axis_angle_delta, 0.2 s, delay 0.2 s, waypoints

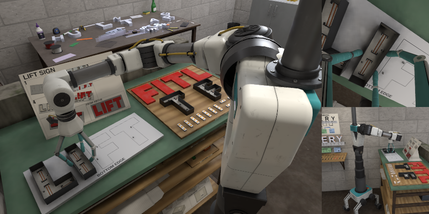R 558 -87 899, 1 1 -100, -53 -85 -2, 65, tips 0 -44 199, 31 19 199, -32 18 199. Base. Camera 98 352 1549, 23 -76 -60, -96 -27 -3

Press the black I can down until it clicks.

position: 0.0 0.0 0.0; gripper: 7.4; thumb: 0.0 0.0 0.0; index: 0.7 0.3 0.0; middle: -0.6 0.3 0.1
base: 0.0 0.0 0.0
